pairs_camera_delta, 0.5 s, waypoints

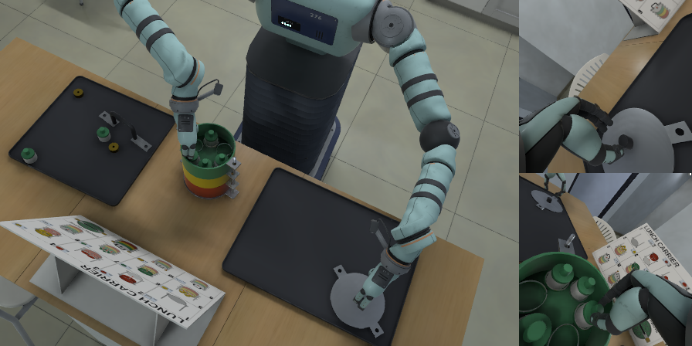R -166 -50 1130, -8 50 86, 1 86 -50, 6, tips 13 25 104, 13 50 105, 6 38 52. L 244 279 1089, -8 49 87, 55 -70 45, 30, tips 13 -18 104, 20 -61 105, 5 -61 105. Base. Camera 1125, 8 -49 -87

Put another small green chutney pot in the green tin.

R: position x=-17 y=-20 z=-16 rotation rx=+0.8 ry=+0.0 rz=+0.2 grip=+5 thumb thumb_x=+0 thumb_y=-2 thumb_z=+0 index index_x=+0 index_y=+5 index_z=+0 middle middle_x=+0 middle_y=+0 middle_z=+2 | L: position x=+0 y=+0 z=+0 grip=-1 thumb thumb_x=+0 thumb_y=+0 thumb_z=+0 index index_x=+0 index_y=+2 index_z=+0 | base forward=+0 left=+0 turn_left=+0.0
